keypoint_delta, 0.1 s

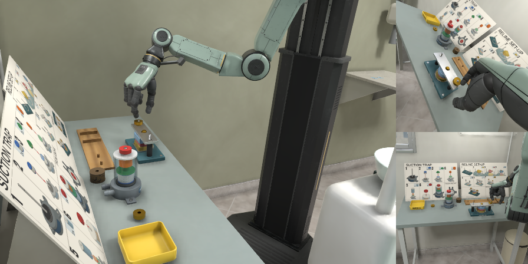R -168 397 1108, 0 100 0, -54 0 -84, 26, tips 20 24 149, 20 86 150, 7 52 89, -13 48 80. Base. Camera 1325, 3 38 92, 100 -7 0

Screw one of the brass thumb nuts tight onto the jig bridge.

R496498487491499511511499492t499500500i500501500m500500500r500500500 B500500500
